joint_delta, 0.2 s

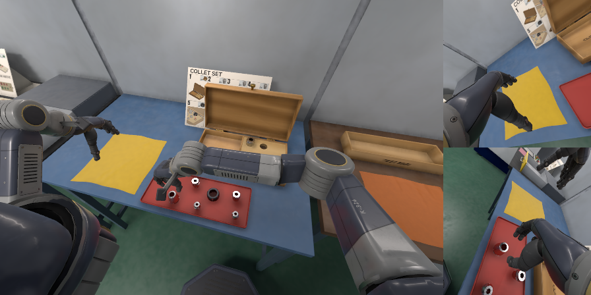R joints -16 74 -89 75 63 -52 18, 349 266 107, 0 0 -100, 22 98 0, 48, tips 15 15 124, 24 78 125, 6 78 126, -10 40 66, -21 39 60. L joints 93 56 -51 102 59 -92 -5, 393 499 216, 0 0 -100, -99 -15 0, 96, tips 15 12 123, 21 -106 124, 4 -106 125, -13 -107 122, -28 -104 102. Torso joints 647. Base. Head 14 49. Camera 109 23 646, 64 16 -75, 24 -97 0

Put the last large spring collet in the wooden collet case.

R491488493492494515495501t499500500i500500500m500500500r500500500l500501500 L499502501500501499502500 T499 B500500500
